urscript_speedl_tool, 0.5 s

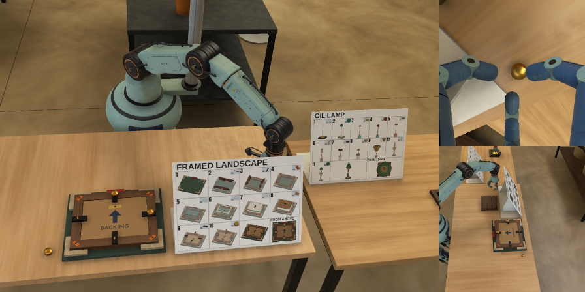R 269 1176 1117, 0 100 0, 83 0 56, 35, tips 0 -26 133, 22 13 133, -22 13 133. Base. Camera 1221, 5 67 74, 100 -8 0

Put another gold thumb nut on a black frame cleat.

speedl(in_tool([-0.015, 0.029, 0.029, 0.01, 0.02, -0.13]), a=5)
rq_move(192)
set_thumb([0.000, 0.000, 0.000])
set_index([0.000, 0.000, 0.000])
set_middle([0.000, 0.000, 0.000])
set_base([0.000, 0.000, 0.000])
